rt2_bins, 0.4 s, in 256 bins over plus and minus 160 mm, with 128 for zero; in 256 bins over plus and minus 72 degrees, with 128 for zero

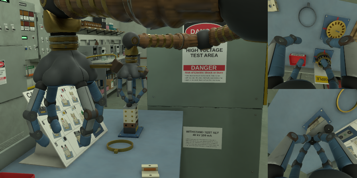R 729 -179 994, 0 0 -100, 96 29 0, 20, tips 0 -19 177, 19 0 177, -1 20 178, -20 -1 177. L 539 541 1079, -1 0 -100, -93 38 0, 99, tips 0 59 179, 60 0 179, 0 -59 179, -59 0 179. Camera 154 1022 1274, 42 -89 -17, -91 -42 -2

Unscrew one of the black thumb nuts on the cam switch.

0 128 128 128 127 128 201 248 128 128 128 128 128 128 129 128 128 128 129 128 128 128 128 128 128 128 125 128 128 128 128 128 128 128 128 128 128 128 128
